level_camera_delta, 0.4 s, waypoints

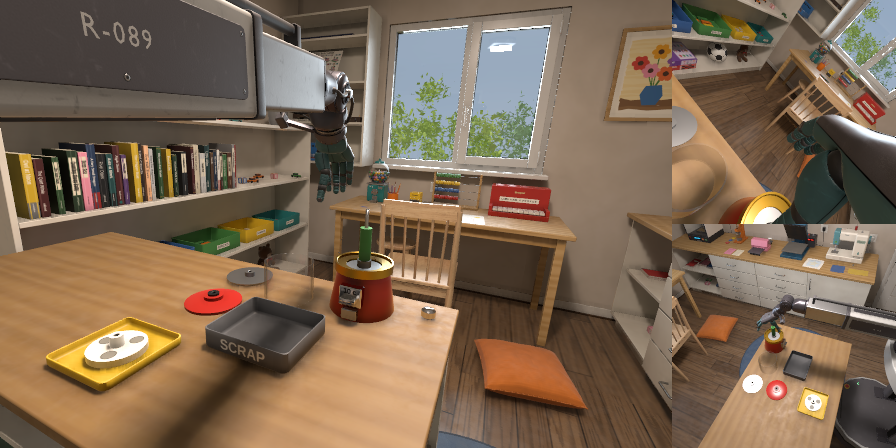R -17 115 764, 0 100 0, 17 0 99, 93, tips 15 -15 120, 21 108 116, 4 109 121, -13 111 116, -29 103 97. Base. Camera 380, 1 24 97, 100 -4 0

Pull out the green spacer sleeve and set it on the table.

R577482480500500500493t500509502i500485505m500483502r500483503l500491505 B500500500
